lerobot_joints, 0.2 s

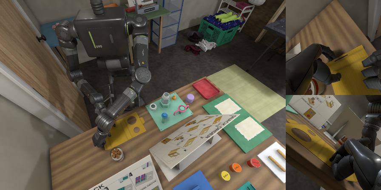R joints 7 17 -42 96 -15 -20 30, 458 1 9, 52 26 -81, 67 46 58, 0, tips 21 44 80, 17 51 125, 6 43 75, -10 40 67, -22 38 60. L joints 64 1 -70 46 67 -62 -22, 558 -37 48, -11 20 -97, -47 85 23, 46, tips 15 -17 124, 24 -77 126, 7 -78 125, -10 -40 67, -22 -39 59. Torso joints 360. Base. Camera 811 209 830, -58 0 -81, 6 100 -4
{"right_j1.pos": 7.1, "right_j2.pos": 17.1, "right_j3.pos": -41.7, "right_j4.pos": 96.2, "right_j5.pos": -14.8, "right_j6.pos": -20.3, "right_j7.pos": 29.8, "right_grip.pos": 0, "right_thumb_x.pos": 20.8, "right_thumb_y.pos": 44.3, "right_thumb_z.pos": 80.1, "right_index_x.pos": 16.7, "right_index_y.pos": 50.8, "right_index_z.pos": 125.3, "right_middle_x.pos": 5.7, "right_middle_y.pos": 43.1, "right_middle_z.pos": 74.6, "right_ring_x.pos": -10.3, "right_ring_y.pos": 40.1, "right_ring_z.pos": 66.5, "right_little_x.pos": -22.3, "right_little_y.pos": 38.5, "right_little_z.pos": 59.8, "left_j1.pos": 64.0, "left_j2.pos": 0.7, "left_j3.pos": -70.2, "left_j4.pos": 45.6, "left_j5.pos": 66.9, "left_j6.pos": -62.0, "left_j7.pos": -22.2, "left_grip.pos": 48, "left_thumb_x.pos": 15.4, "left_thumb_y.pos": -16.6, "left_thumb_z.pos": 124.2, "left_index_x.pos": 23.5, "left_index_y.pos": -77.3, "left_index_z.pos": 125.5, "left_middle_x.pos": 6.5, "left_middle_y.pos": -78.5, "left_middle_z.pos": 125.3, "left_ring_x.pos": -9.6, "left_ring_y.pos": -39.8, "left_ring_z.pos": 66.5, "left_little_x.pos": -21.5, "left_little_y.pos": -38.5, "left_little_z.pos": 59.1, "t1.pos": 359.6, "forward.pos": 0.0, "left.pos": 0.0, "turn_left.pos": 0.0}

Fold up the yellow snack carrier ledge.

{"right_j1.pos": 7.2, "right_j2.pos": 16.9, "right_j3.pos": -41.7, "right_j4.pos": 95.2, "right_j5.pos": -14.9, "right_j6.pos": -20.3, "right_j7.pos": 29.8, "right_grip.pos": 0, "right_thumb_x.pos": 21.2, "right_thumb_y.pos": 43.8, "right_thumb_z.pos": 80.4, "right_index_x.pos": 15.9, "right_index_y.pos": 54.5, "right_index_z.pos": 126.0, "right_middle_x.pos": 5.7, "right_middle_y.pos": 43.6, "right_middle_z.pos": 75.2, "right_ring_x.pos": -10.3, "right_ring_y.pos": 40.3, "right_ring_z.pos": 66.6, "right_little_x.pos": -22.3, "right_little_y.pos": 38.5, "right_little_z.pos": 59.7, "left_j1.pos": 63.3, "left_j2.pos": 3.3, "left_j3.pos": -70.2, "left_j4.pos": 49.4, "left_j5.pos": 66.4, "left_j6.pos": -62.6, "left_j7.pos": -20.9, "left_grip.pos": 47, "left_thumb_x.pos": 15.4, "left_thumb_y.pos": -16.5, "left_thumb_z.pos": 124.2, "left_index_x.pos": 23.5, "left_index_y.pos": -77.3, "left_index_z.pos": 125.5, "left_middle_x.pos": 5.8, "left_middle_y.pos": -76.7, "left_middle_z.pos": 125.4, "left_ring_x.pos": -9.6, "left_ring_y.pos": -39.8, "left_ring_z.pos": 66.6, "left_little_x.pos": -21.2, "left_little_y.pos": -38.4, "left_little_z.pos": 58.9, "t1.pos": 359.3, "forward.pos": 0.0, "left.pos": 0.0, "turn_left.pos": 0.0}
